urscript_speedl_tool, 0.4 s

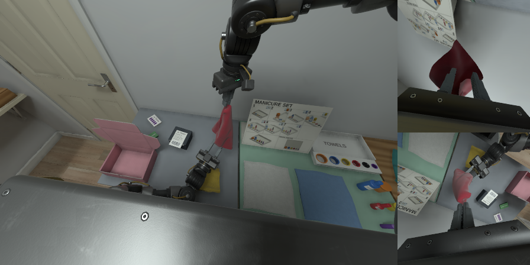R 102 342 365, 0 100 0, -88 0 -47, 2. L 99 601 333, 56 -21 80, -82 1 57, 36. Base. Head 8 56. Camera 783, 0 83 56, 100 0 0

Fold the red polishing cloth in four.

speedl(in_tool([0.000, 0.000, 0.000, 0.00, 0.00, 0.00]), a=5) # right
rq_move(255) # right
speedl(in_tool([0.000, 0.000, 0.000, 0.00, 0.00, 0.00]), a=5) # left
rq_move(172) # left
set_base([0.000, 0.000, 0.000])
set_head([0.00, 0.00])
